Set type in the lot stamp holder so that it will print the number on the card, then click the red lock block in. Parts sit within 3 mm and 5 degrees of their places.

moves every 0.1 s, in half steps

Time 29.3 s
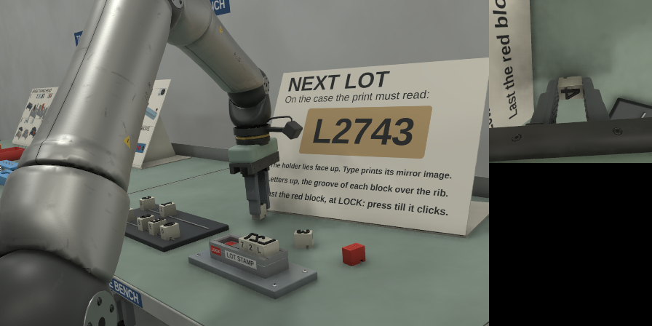C512 R498573489500600500451500413027e469481409

R497464466498452500500
R493466448498428500500
R492472434500410500500
R490476428500402500500
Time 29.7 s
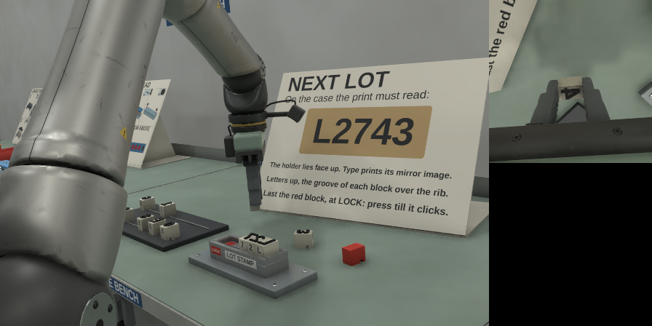C512 R496566480500600500493500400027e470472398

R490478428498400500500
R488482429498398500500
R488482429498398500500
R490484428498398500500
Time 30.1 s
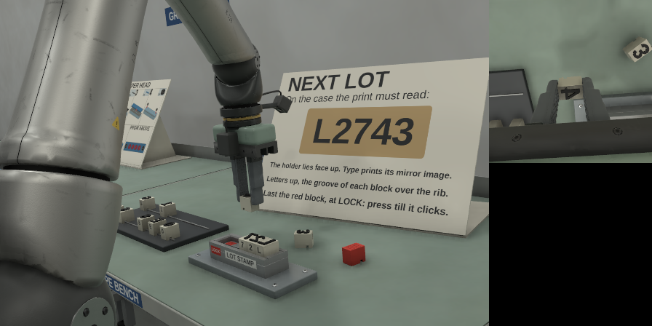C512 R494561462500600500571500430027e471464383

R490486428498398500500
R490486428500400500500
R490488428500400500500
R490490428498400500500
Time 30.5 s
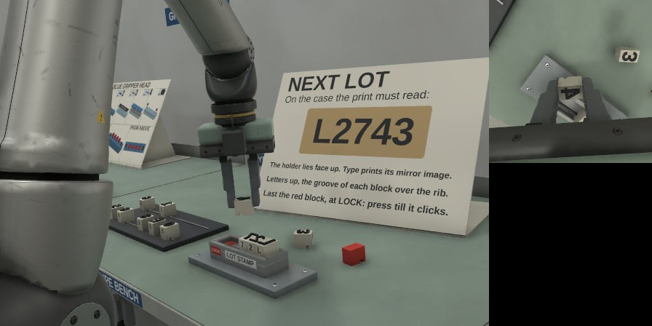C512 R492558446500600501600500499027e468458369

R491494432498402500500
R491500443498416500500
R492504457498436500500
R496508474500462500500
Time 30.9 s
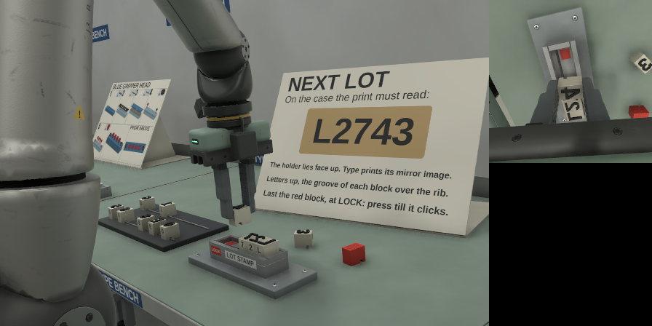C512 R490558434500600500584500554027e463455359

R499508488500484500500
hold
R500502500
hold
hold
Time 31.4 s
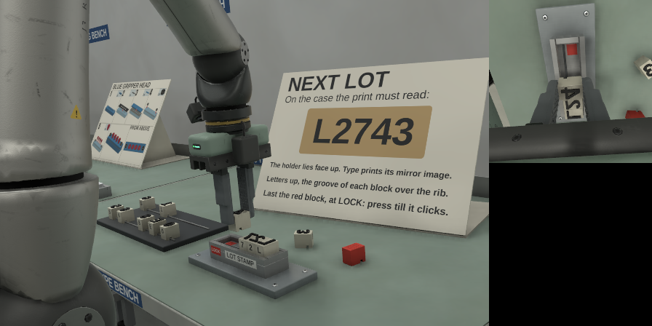C512 R490559432500600500577500564027e463455358

R500510500
R500522500500500502500
R500530500
R500530500
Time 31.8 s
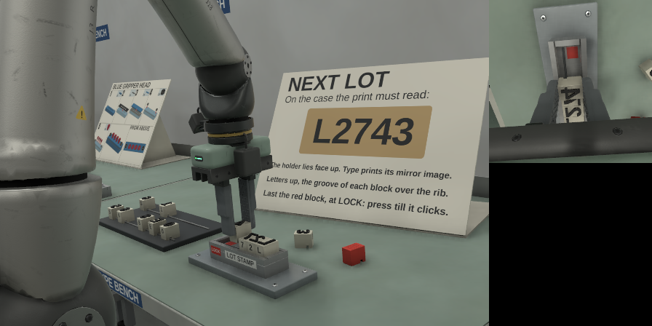C512 R490564432499600500577501564027e465455360

R500524500502500500500
R503516497
R505508495
R503504495
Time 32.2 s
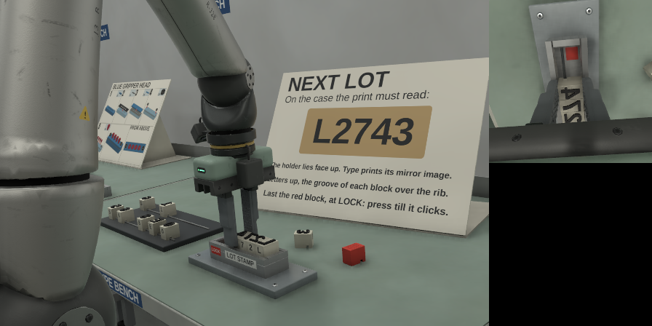C512 R490567431499600501577500564027e466456362

hold
hold
R502500498498500500517
hold
hold
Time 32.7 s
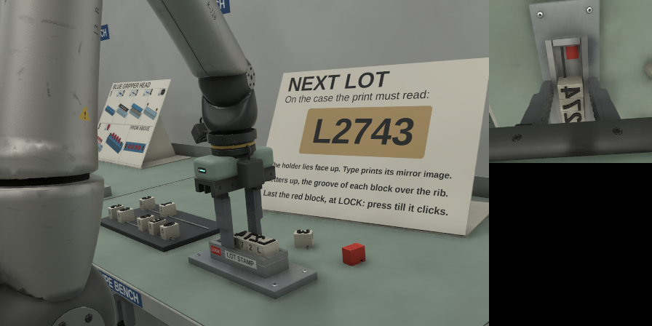C512 R490567431499600500577500564044e466456362

hold
R500494502
R500484502
R502470502500504500500
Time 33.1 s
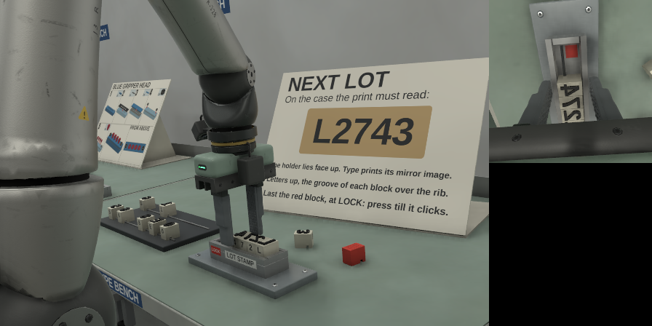C512 R491565431499600500577501564044e465455361

R507458505500510500500
R522460518500526500503
R545478535500550500500
R566502549500572500500
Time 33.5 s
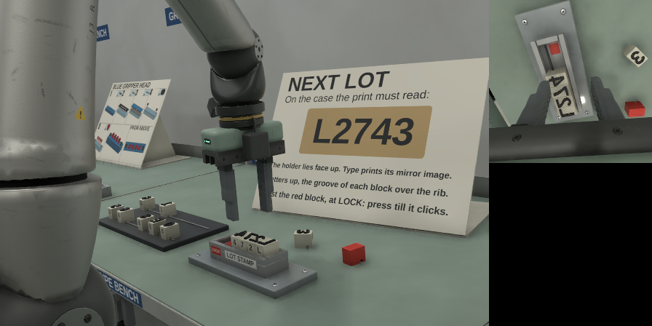C512 R496558435499600501589500546047e466456362

R578522558500586500500
R576532557498584498500
R563534545498568498500
R539528530502546498500
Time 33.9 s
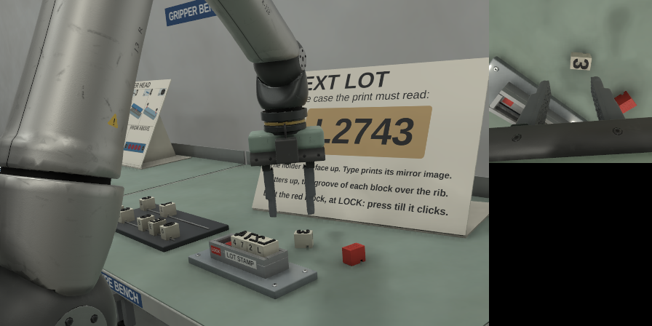C512 R512564447500600499599500488047e477462376

R520520514502522500500
R507510505500508500500
hold
hold
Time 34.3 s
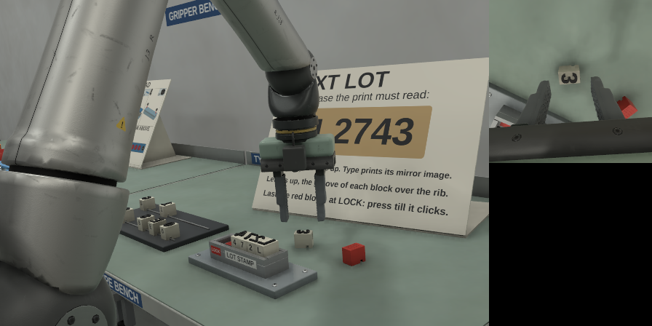C512 R514567449500600500597500477047e479464378

hold
R498510500
R498520498
R498530498
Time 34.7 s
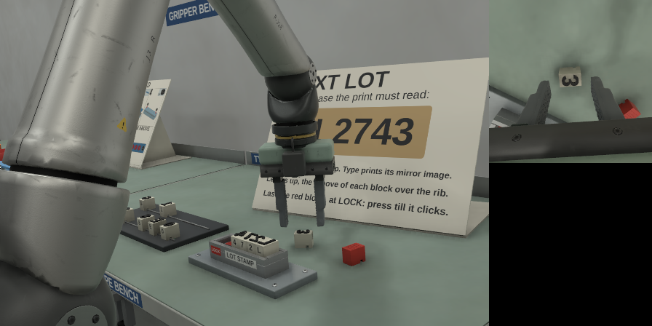C512 R514569449500600500597500478047e479464379

R498534498500502500500
R500528500
R500514500
R500506500
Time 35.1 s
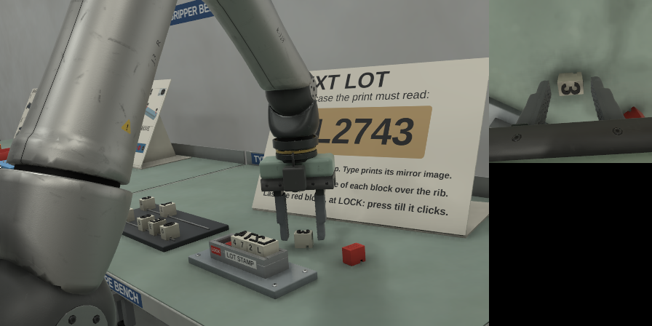C512 R514574449500600500597500477047e481465381

hold
hold
R500500500500500500460
R500500500500500500460
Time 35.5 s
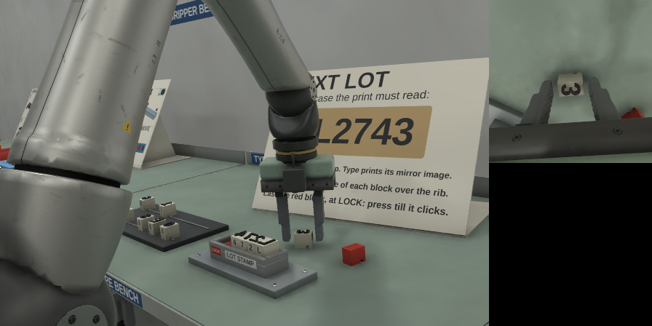C512 R514574449500600500597500477028e481465381

R500500500500500500460
hold
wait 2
R500488500
R500476500500502500500
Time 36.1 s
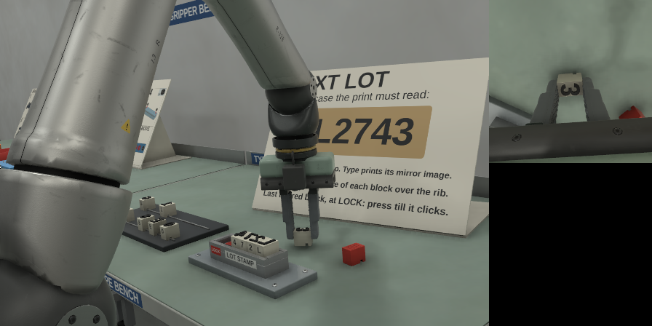C512 R514573449500600500597500477027e481465381

R493464497500514500500
R486458493500530500500
R477462489500556500500
R468470485500578500500
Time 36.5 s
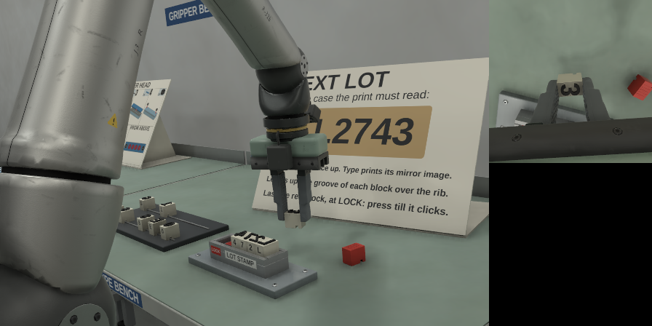C512 R511565447500600500589500454027e476462377

R461478482500592500500
R458482478500598500500
R456484479500598500500
R459484480500598500500
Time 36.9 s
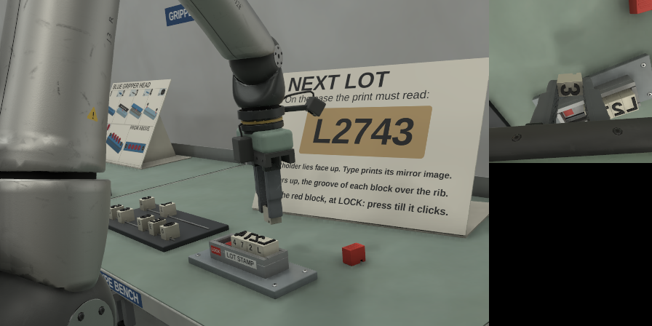C512 R501561442501600500527500404027e468458371

R459484480500600500500
R459486480500600502500
R458488478500600502500
R461492480500596500500
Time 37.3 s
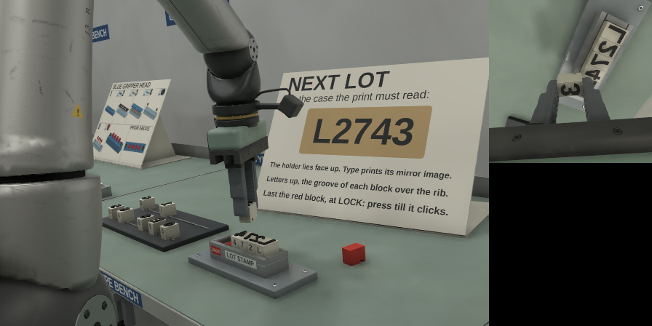C512 R492558438500600500453500412027e462456365

R466498483498580500500
R475502489498560500500
R486506493500534500500
R495508497500514500500
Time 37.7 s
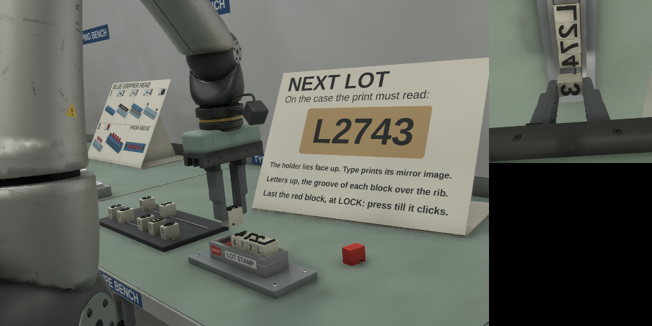C512 R487558435500600500424500435027e460455362

hold
hold
R498500500502500500500
R500500500
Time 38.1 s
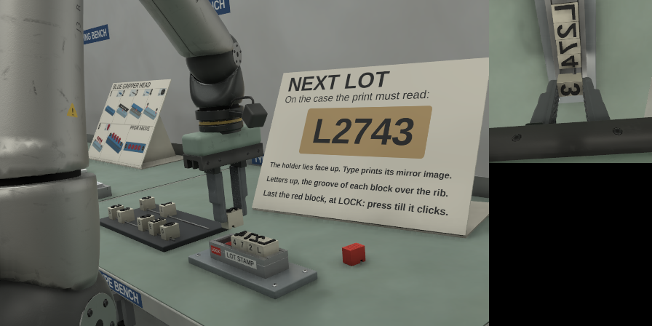C512 R487559436500600500423500436027e460455362

hold
R500502500
R498510500
R498520500
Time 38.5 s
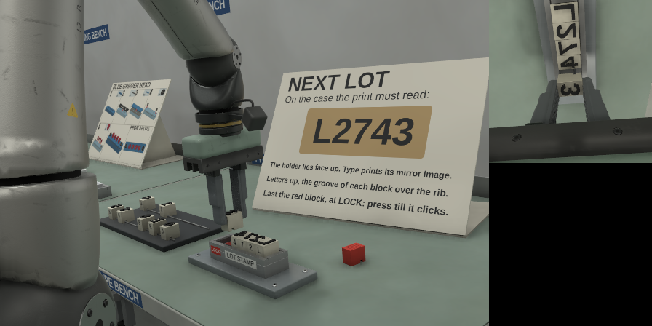C512 R487561436500600500423500436027e460455362

R500528500
R500528500
R502524498
R501516496
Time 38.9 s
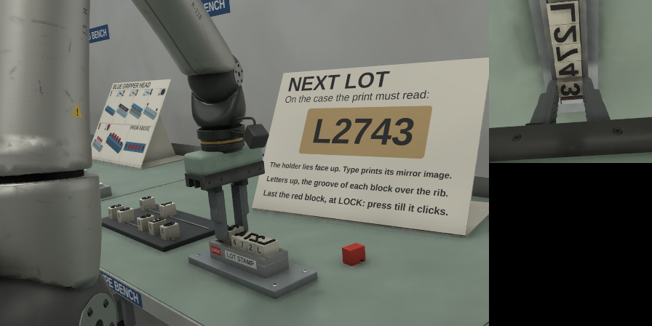C512 R487566435500600500423500436027e461456365

R503508495
R503504495
R503502497
hold
hold
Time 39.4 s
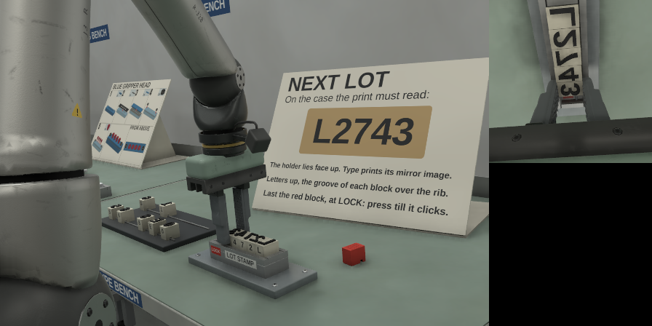C512 R487567435500600501423500436027e461456365

R502500500498500500517
hold
hold
hold
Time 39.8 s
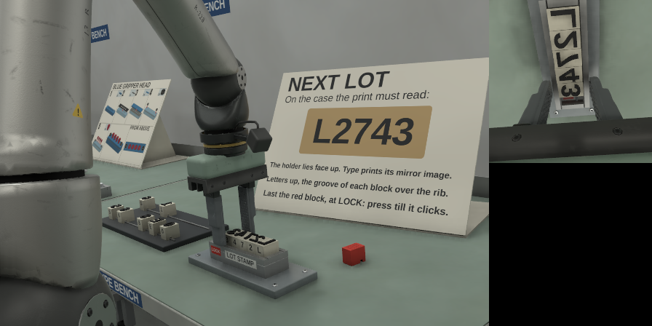C512 R488567435499600500423499436044e461456366

R500494500
R500484500
R504472499502492500500
R510466498500478500500
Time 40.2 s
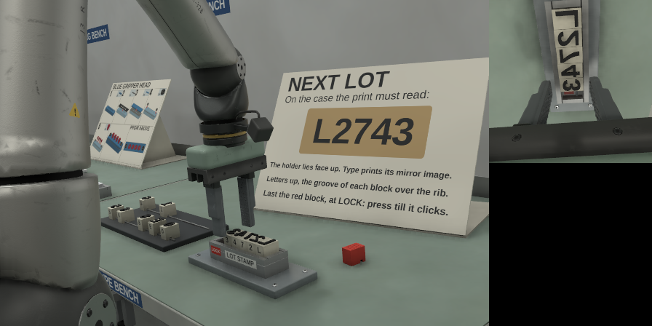C512 R488563434500600500426500432044e461456364

R521470495500458500503
R534480495500432500500
R544490494500414500500
R548500494500406500500
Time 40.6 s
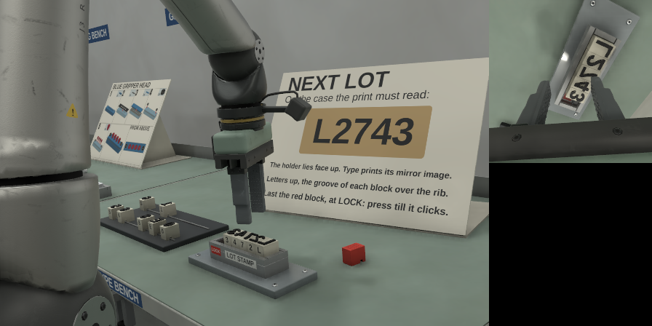C512 R495559433500600500463500407047e462455362

R550504493500402500500
R550504493500400498500
R550504493500400498500
R550504493500400500500
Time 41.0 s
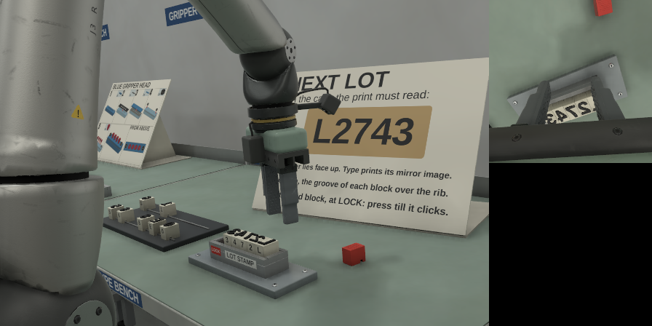C512 R507560432500600500545500411047e466456364

R550506493500400500500
R550508493500400500500
R550508493500400500500
R550510493500400500500
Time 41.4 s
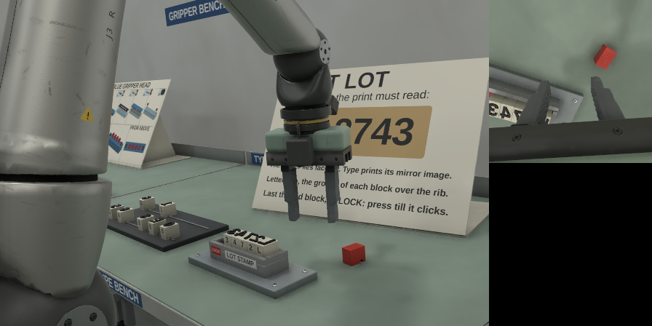C512 R518561430499600500594500467047e471458366

R549510491500400500500
R549510491500402500500
R543514492500412498500
R536516496502428498500
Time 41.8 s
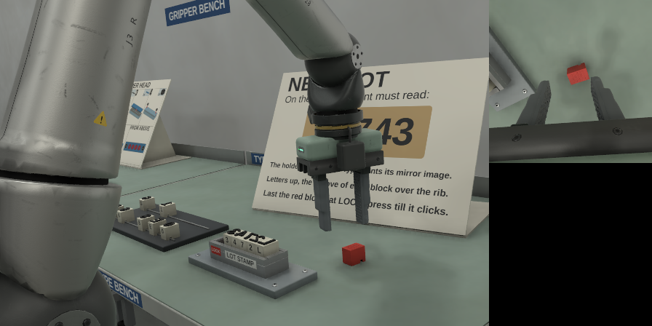C512 R527564429500600500596500529047e478460368

R524516497502452500500
R512514497500476500500
R504508499
R500502500500498500500
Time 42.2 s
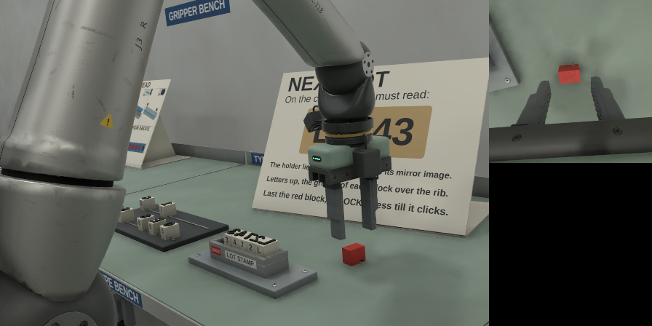C512 R531567428500600500586500550047e481461369

hold
hold
R498510500500498500500
R498520500
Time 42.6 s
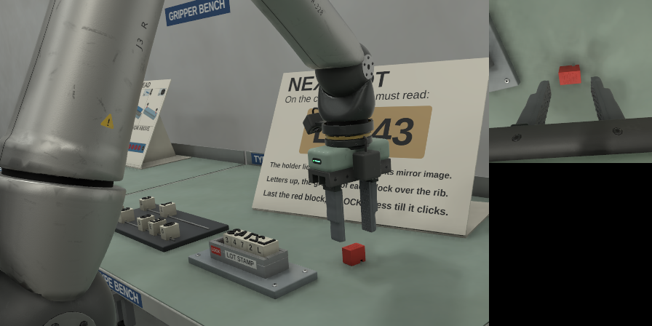C512 R530568428500600500586500551047e481461369

R498530500500498500500
R498534500500496500500
R498528502
R500514500
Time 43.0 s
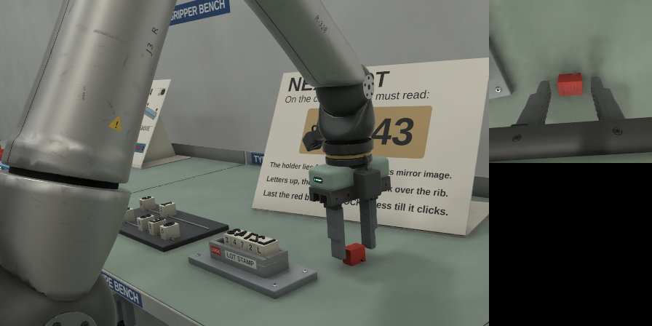C512 R530574428500600500585500553047e484463371

R500506500
hold
hold
R500500500500500500460
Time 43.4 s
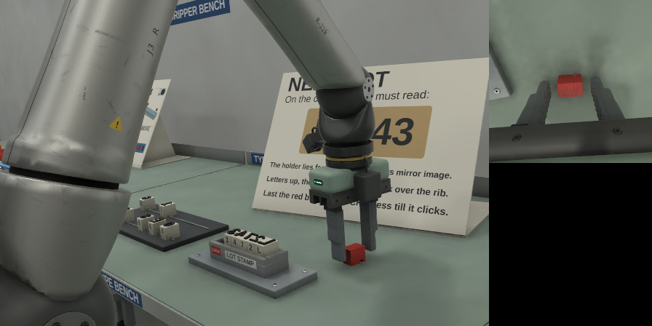C512 R530575428500600500585500553047e484463371

R500500500500500500460
R500500500500500500465
hold
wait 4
R500488500
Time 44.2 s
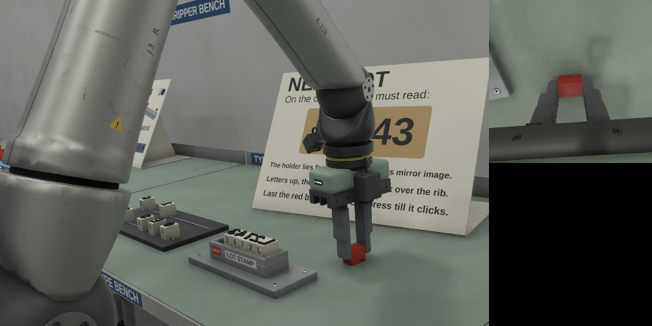C512 R530574428500600500585500553027e484463371

R498476500500504500500
R492464502500516500500
R482460504500532500500
R469464507500556500500
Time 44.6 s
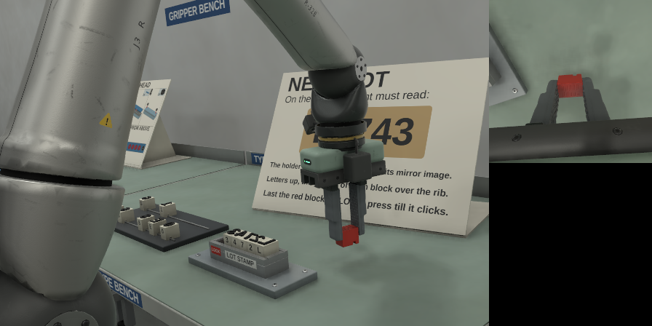C512 R527567429500600500593500536027e480461369

R459472509500578500500
R451480511500592500500
R449484511498598500500
R447484512498600500500
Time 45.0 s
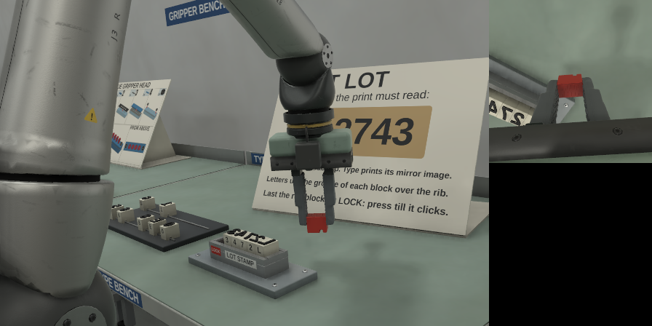C512 R517562431500600500595500467027e473458367

R447486512500600500500
R447488512500600500500
R447488512500600502500
R447488512500600502500
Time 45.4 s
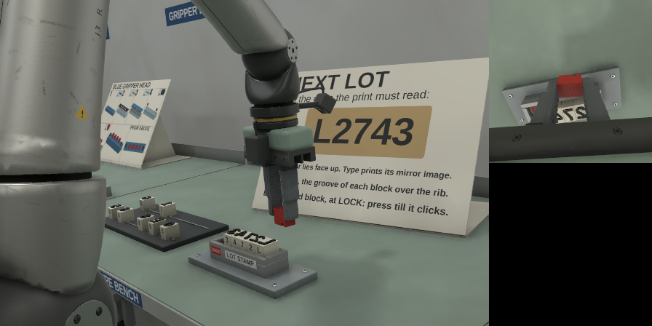C512 R505559434500600500546500411027e467457366

R447490512500600500500
R447492512500600500500
R447492512500600500500
R447494512500600500500
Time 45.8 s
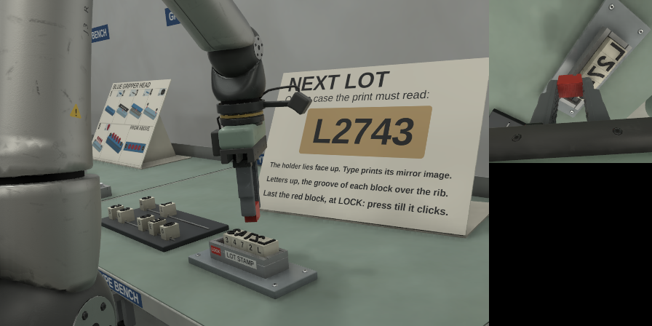C512 R493557437500600500472500404027e462456364

R449496511500596500500
R457500510500580500500
R469506507500562500500
R483510506500538500500
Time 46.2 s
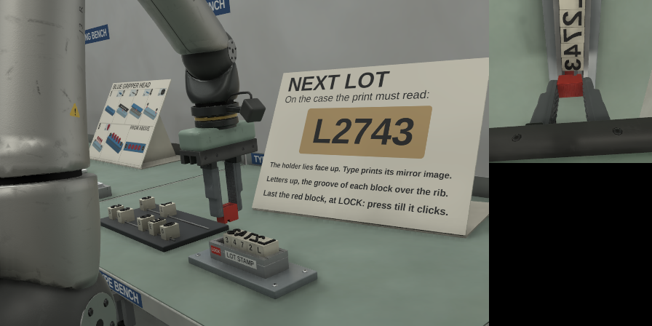C512 R485558438500600500426500433027e460455363

R492508502502516500500
R498506500
hold
hold
hold
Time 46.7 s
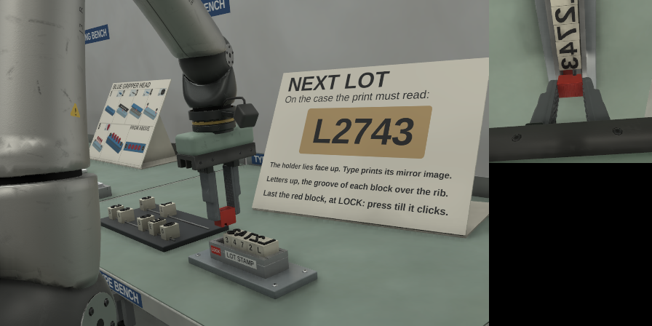C512 R484559439500600500423500436027e460456364

R500506500498500500500
R500514498
R500522498
R500524498
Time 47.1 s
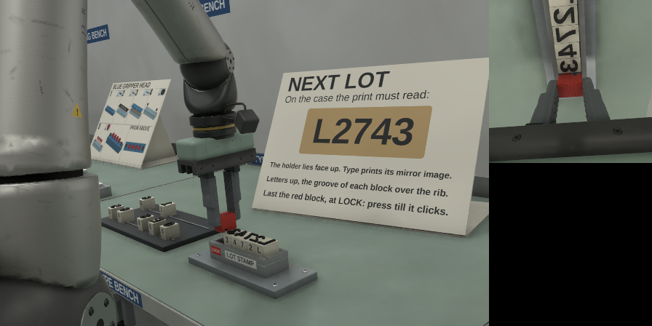C512 R484561438500600499423500436027e460456365

R500524500
R500522500
R500520500
R500518500
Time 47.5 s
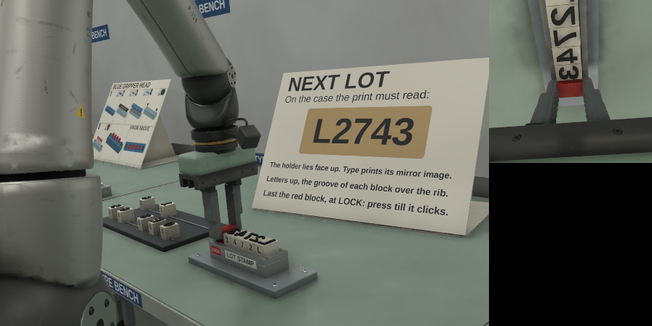C512 R484567438500600499423500436027e461457368

R500512500
R500514500
R500516500
R500514500
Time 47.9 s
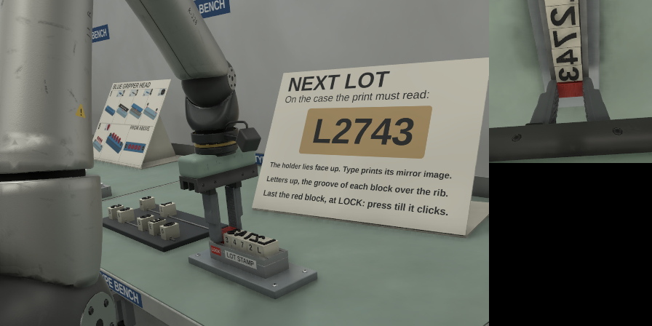C512 R484567438500600500423500436027e461457368

hold
hold
R500510500
R500504500
R500500500
R500496500
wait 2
R500496500500500500517
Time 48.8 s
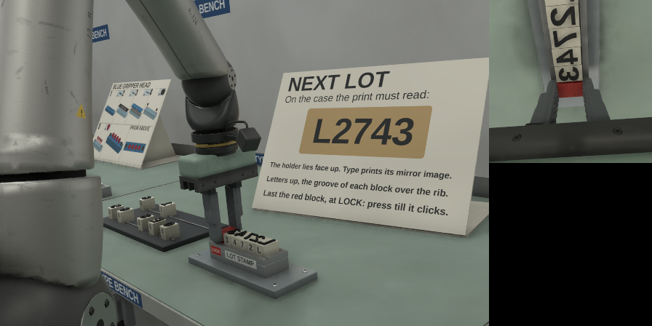C512 R484567438500600500423500436027e461457368

hold
hold
R500500500
R500496500
R500488500
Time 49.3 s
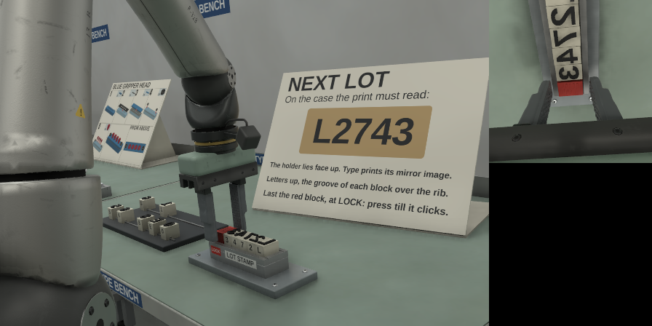C512 R484566438500600500423500436044e461457367

R502476500
R502462498
R505446493
R510432488
